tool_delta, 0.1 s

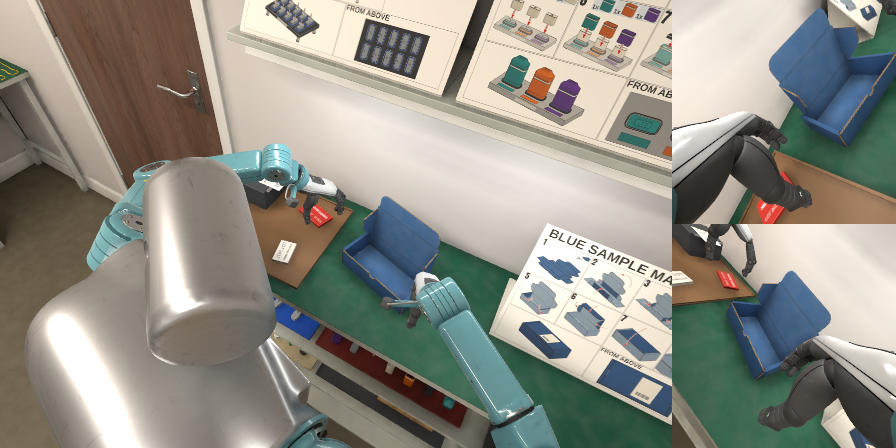R 196 784 452, -9 100 0, 30 3 95, 62, tips 15 8 125, 21 85 125, 4 85 125. L -7 797 734, 3 100 -5, -90 1 -44, 75, tips 15 -2 125, 21 -92 125, 4 -92 125. Base. Camera 1741, 3 75 66, 100 -3 0

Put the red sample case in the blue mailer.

R500500500500500500501t500500500i500500500m500500500 L474497505501497537521t500515499i500490500m500485500 B500500500
